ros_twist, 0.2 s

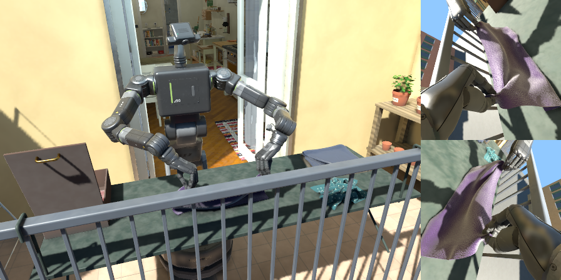R 560 -58 941, 13 -1 -99, 7 100 0, 0, tips 13 39 123, 25 50 125, 4 52 126, -12 47 122, -28 49 109. L 537 280 939, 13 4 -99, -19 98 1, 0, tips 8 -38 124, 17 -52 125, 3 -54 127, -13 -47 122, -28 -49 109. Base. Camera 1597 -143 1623, -89 16 -42, 19 98 -4

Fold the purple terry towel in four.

right_twist: {linear: {x: -0.011, y: 0.000, z: 0.134}, angular: {x: -0.02, y: -0.03, z: -0.03}}
right_gripper: {position: 0.000}
right_thumb: {thumb_x: 0.000, thumb_y: 0.000, thumb_z: 0.000}
right_index: {index_x: 0.000, index_y: 0.000, index_z: 0.000}
right_middle: {middle_x: 0.000, middle_y: 0.000, middle_z: 0.000}
right_ring: {ring_x: 0.000, ring_y: 0.000, ring_z: 0.000}
right_little: {little_x: 0.000, little_y: 0.000, little_z: 0.000}
left_twist: {linear: {x: -0.014, y: -0.002, z: 0.139}, angular: {x: 0.02, y: -0.04, z: 0.05}}
left_gripper: {position: 0.000}
left_thumb: {thumb_x: 0.000, thumb_y: 0.000, thumb_z: 0.000}
left_index: {index_x: 0.000, index_y: 0.000, index_z: 0.000}
left_middle: {middle_x: 0.000, middle_y: 0.000, middle_z: 0.000}
left_ring: {ring_x: 0.000, ring_y: 0.000, ring_z: 0.000}
left_little: {little_x: 0.000, little_y: 0.000, little_z: 0.000}
cmd_vel: {linear: {x: 0.000, y: 0.000}, angular: {z: 0.00}}
